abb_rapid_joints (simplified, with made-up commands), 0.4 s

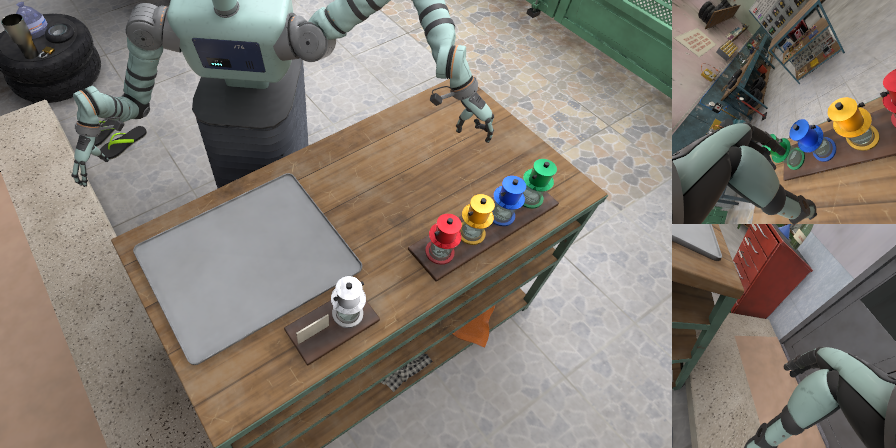R joints 14 22 21 136 63 -131 65, 424 -367 794, 0 0 -100, 94 -33 0, 81, tips 13 -10 103, 18 89 104, 3 90 105. L joints 45 139 -59 99 112 -57 80, 360 678 1002, 1 1 -100, -37 -93 -1, 42, tips 13 -2 105, 13 -76 105, 6 -37 62. Torso joints 149. Base. Camera 1334 434 1961, -57 -6 -82, -11 99 0
T_ROB_R: MoveAbsJ [14.1,21.7,21.0,136.3,63.4,-131.4,65.4], v10, fine, tool0;
T_ROB_R: g_MoveTo 80.6;
T_ROB_R: Set_thumb [12.6,-10.4,103.3];
T_ROB_R: Set_index [17.8,89.0,104.3];
T_ROB_R: Set_middle [3.4,89.6,105.3];
T_ROB_L: MoveAbsJ [45.2,138.9,-58.6,98.5,111.8,-56.9,80.0], v10, fine, tool0;
T_ROB_L: g_MoveTo 42.3;
T_ROB_L: Set_thumb [12.5,-1.8,104.7];
T_ROB_L: Set_index [12.5,-76.4,105.1];
T_ROB_L: Set_middle [5.6,-37.0,62.3];
Set_torso [148.9];
Set_base [0.0,0.0,0.0];

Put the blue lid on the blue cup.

T_ROB_R: MoveAbsJ [14.2,21.7,21.1,136.3,63.5,-131.4,65.4], v10, fine, tool0;
T_ROB_L: MoveAbsJ [45.7,141.8,-59.0,102.2,113.1,-56.9,80.7], v50, fine, tool0;
T_ROB_L: g_MoveTo 42.2;
T_ROB_L: Set_thumb [12.5,-2.1,104.6];
T_ROB_L: Set_index [12.9,-76.8,105.9];
T_ROB_L: Set_middle [5.6,-37.0,62.4];
Set_base [-0.1,0.1,0.0];
